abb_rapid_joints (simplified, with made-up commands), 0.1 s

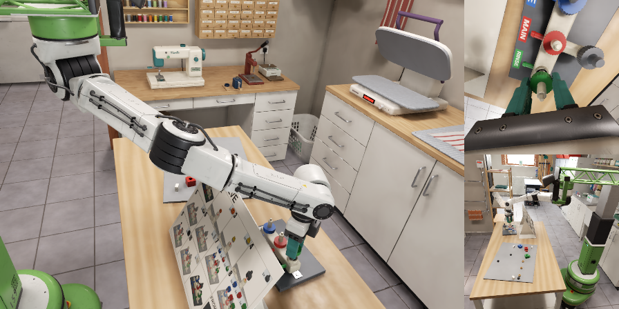R joints 60 83 -111 47 -81 70 -143, 851 -348 95, 0 0 -100, 77 64 0, 37. Torso joints 564. Base. Camera 466 -865 769, 28 80 -53, 95 -29 7
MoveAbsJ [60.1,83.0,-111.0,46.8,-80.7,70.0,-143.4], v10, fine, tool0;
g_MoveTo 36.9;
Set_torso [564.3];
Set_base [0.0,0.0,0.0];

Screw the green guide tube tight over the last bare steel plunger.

MoveAbsJ [59.3,81.3,-111.3,44.8,-81.1,68.9,-144.4], v100, fine, tool0;
g_MoveTo 0.2;
Set_base [0.0,-0.1,0.0];
